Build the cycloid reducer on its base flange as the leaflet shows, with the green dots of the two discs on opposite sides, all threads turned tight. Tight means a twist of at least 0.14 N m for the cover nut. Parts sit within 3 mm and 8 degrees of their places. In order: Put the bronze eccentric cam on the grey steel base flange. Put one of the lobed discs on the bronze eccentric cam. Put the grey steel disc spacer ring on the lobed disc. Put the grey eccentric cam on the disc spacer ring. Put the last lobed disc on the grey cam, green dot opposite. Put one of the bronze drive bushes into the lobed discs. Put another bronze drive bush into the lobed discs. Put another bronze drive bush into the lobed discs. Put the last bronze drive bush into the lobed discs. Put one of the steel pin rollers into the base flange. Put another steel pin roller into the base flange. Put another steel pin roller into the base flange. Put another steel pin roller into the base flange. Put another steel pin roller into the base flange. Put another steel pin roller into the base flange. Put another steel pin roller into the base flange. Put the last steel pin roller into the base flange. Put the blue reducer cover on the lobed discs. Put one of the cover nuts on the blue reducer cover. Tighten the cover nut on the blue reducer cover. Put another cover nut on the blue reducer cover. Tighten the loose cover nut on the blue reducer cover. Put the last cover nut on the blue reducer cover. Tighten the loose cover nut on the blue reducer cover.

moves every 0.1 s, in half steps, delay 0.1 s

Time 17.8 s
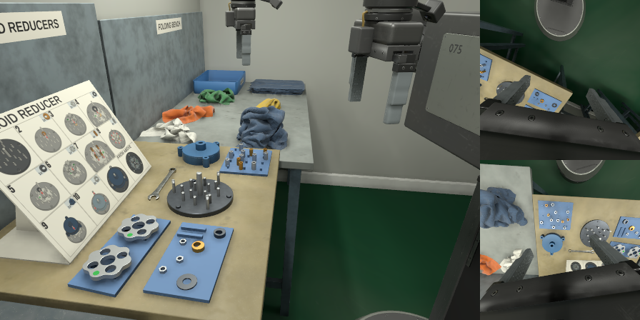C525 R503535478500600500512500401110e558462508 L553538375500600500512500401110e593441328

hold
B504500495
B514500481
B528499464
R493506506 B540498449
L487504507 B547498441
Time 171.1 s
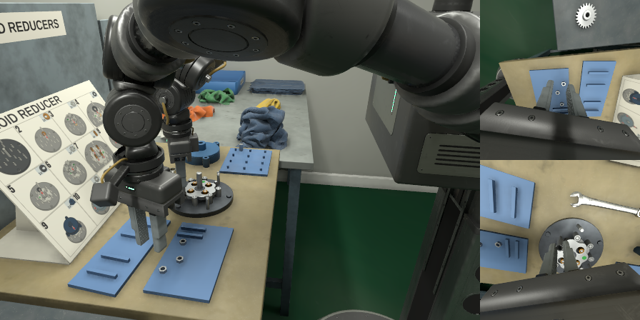C525 R465599423500600500475500597012e512507460 L465587354500600500412500547026e499494308

R500512500
R500512500
R500512500
R500512500
R500512500
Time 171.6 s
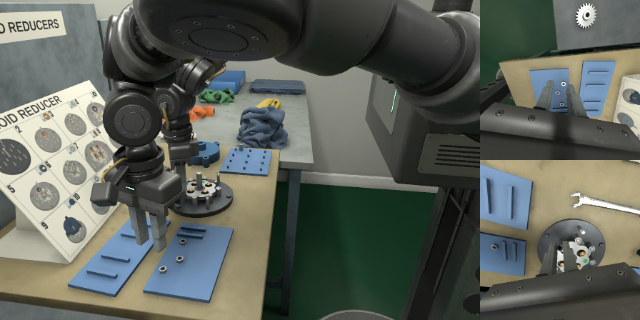C525 R465602423500600500475500597012e512509460 L465587354500600500412500547026e499494308

R500510500
R500512500e498516498
R500512500e496520503
hold
R500504500
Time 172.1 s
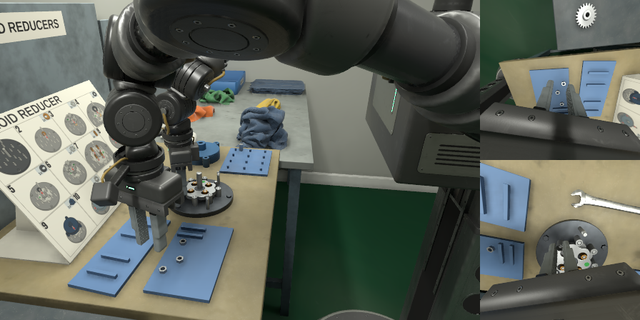C525 R465605423500600500475500597012e511512460 L465587354500600500412500547026e499494308

hold
hold
hold
R500502500500500500510
hold
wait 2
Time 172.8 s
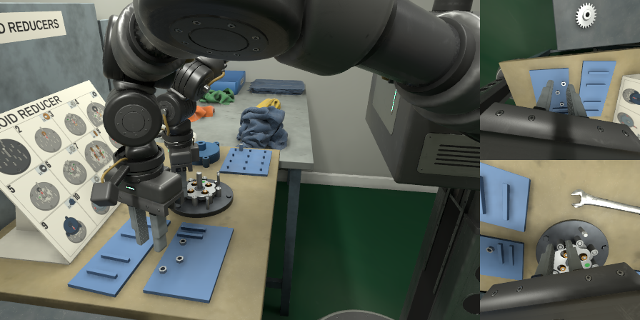C525 R465605423500600500475500597022e511513460 L465587354500600500412500547026e499494308

R500494500
R500486500
R503470505500500500504
R508448517
R516432540
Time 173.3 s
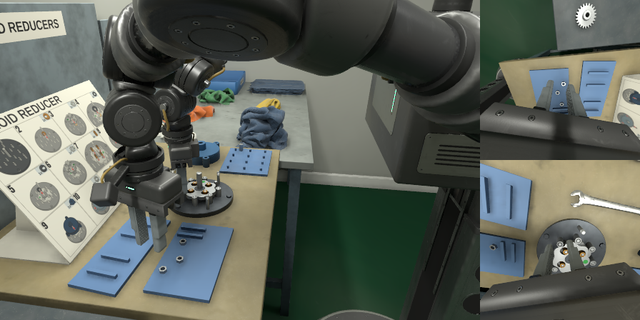C525 R466601424500600500475500597026e511511460 L465587354500600500412500547026e499494308

R533428569
R544440597
R552462614
R555486619
R556502621
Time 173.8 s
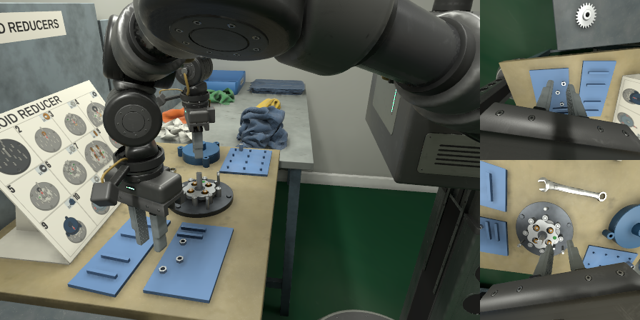C525 R475588445499600500475500597026e514496484 L465587354500600500412500547026e499494308

R556514621e532492618
R555520619e539496612
R555526617e543506608
R555532619e546514607
R552538616e549520600
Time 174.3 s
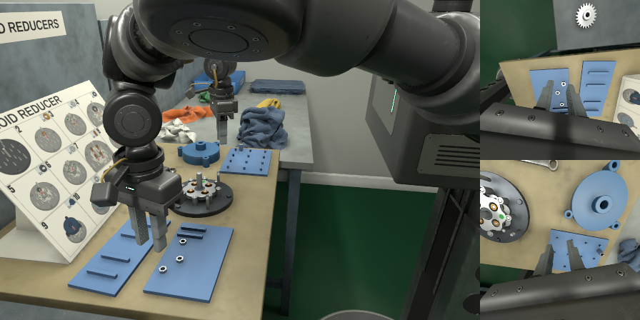C525 R489592475499600500475500597026e523495516 L465587354500600500412500547026e499494308

R552540614e554524595
R548540603e554524583
R540534584
R528524558
R512510526
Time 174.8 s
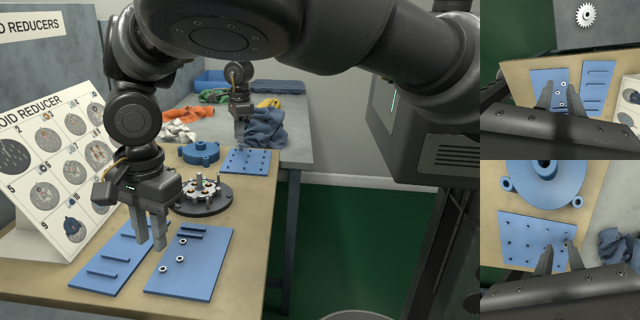C525 R501602501500600500475500597026e536500538 L465587354500600500412500547026e499494308

R504502507
hold
hold
R500508500
R500516500500500500497e496518503
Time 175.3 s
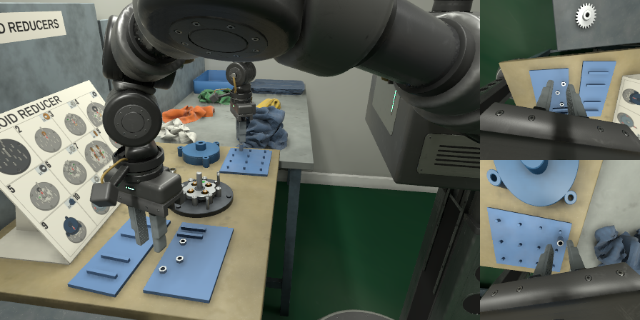C525 R502602503500600500475500597026e538501541 L465587354500600500412500547026e499494308

R502518500e497522505
R500516500
R500512500
R500508500
hold
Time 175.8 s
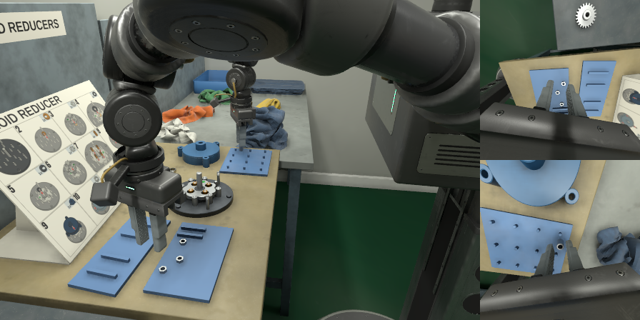C525 R502606503500600500475500597023e537505541 L465587354500600500412500547026e499494308

hold
R500500500500500500488
hold
hold
hold
hold
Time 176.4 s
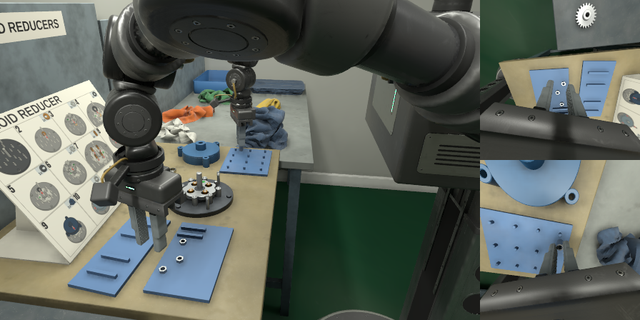C525 R502607503500600500475500597013e537505541 L465587354500600500412500547026e499494308

R500504500
R500506500
hold
hold
hold
R502490500
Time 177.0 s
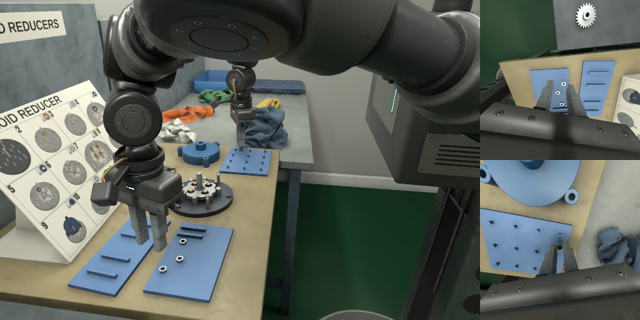C525 R502607503500600500476500597013e537506541 L465587354500600500412500547026e499494308

R501476496500500500493
R499464476500496500493
R500460451500494500493
R503464418500488500500
R503468395500486500500e456470434
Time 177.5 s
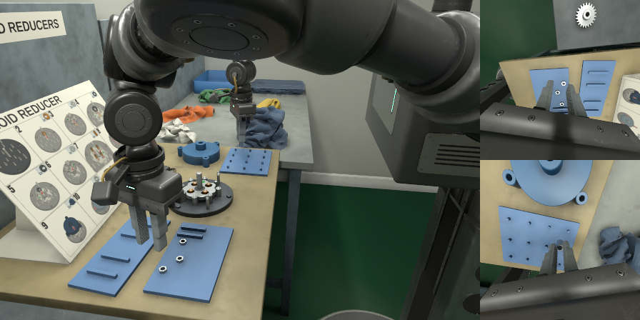C525 R502600496500600500473500596012e536502539 L465587354500600500412500547026e499494308

R502474383500482498500
R498478380500480498500
R494486381500478500500
R490490382500478500500
R484496381498480500500e458496394
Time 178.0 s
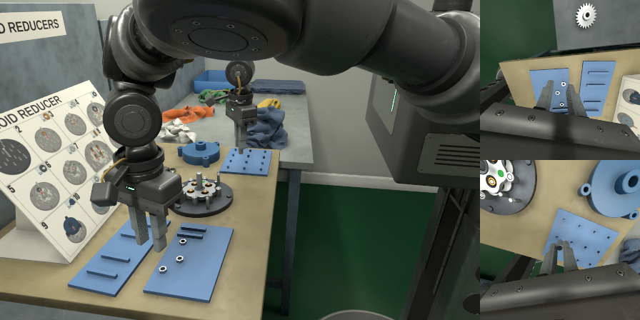C525 R501594466500600501456500590012e524496519 L465587354500600500412500547026e499494308

R472500383498480500500
R455508393500482500500
R440516406500482500500
R436520438498488500500
R442518467498492502500
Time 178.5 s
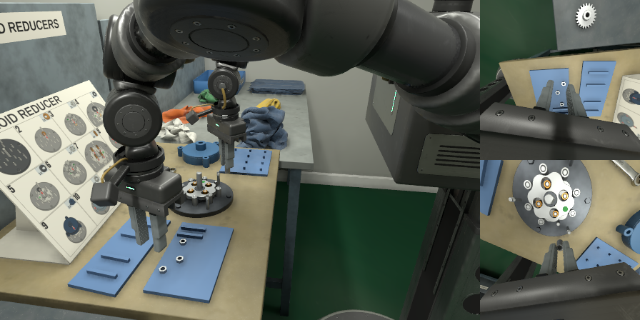C525 R491596439501600501442500582012e514498491 L465587354500600500412500547026e499494308

R463512491
hold
hold
hold
hold
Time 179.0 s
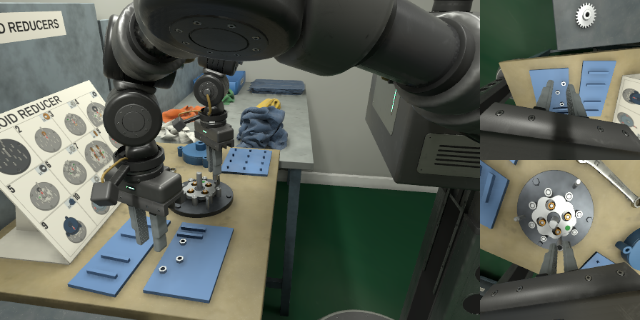C525 R485598437500600500440500580012e512501485 L465587354500600500412500547026e499494308

R500502500
R500506502
R502508502
R502510500
R500512500
R500512500
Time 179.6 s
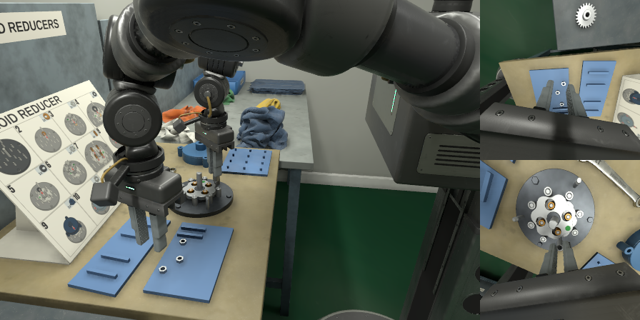C525 R485600437500600500441500580012e512502485 L465587354500600500412500547026e499494308

R500514500
R500512500
R500512500
R500512500
R500512500
